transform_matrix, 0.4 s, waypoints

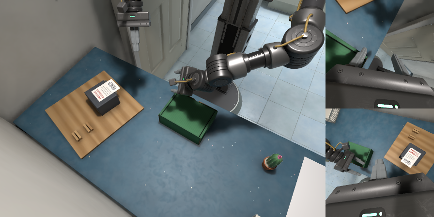R 625 -137 325, 47 32 -82, 56 -83 -1, 0. L 554 -8 139, -18 -69 -70, -79 -32 52, 71. Base. Camera 1019 296 857, -39 -32 -86, -58 81 -4
right matrix: 0.682 0.558 0.472 0.625 0.455 -0.830 0.324 -0.137 0.573 -0.006 -0.820 0.325; gripper: 0.000
left matrix: 0.588 -0.788 -0.184 0.554 -0.649 -0.323 -0.689 -0.008 0.483 0.525 -0.701 0.139; gripper: 0.071
base: 0.000 0.000 0.000

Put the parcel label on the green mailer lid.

right matrix: 0.683 0.557 0.473 0.625 0.454 -0.830 0.323 -0.137 0.573 -0.006 -0.820 0.324; gripper: 0.002
left matrix: 0.835 -0.507 -0.213 0.535 -0.460 -0.430 -0.777 -0.070 0.302 0.747 -0.592 0.128; gripper: 0.065
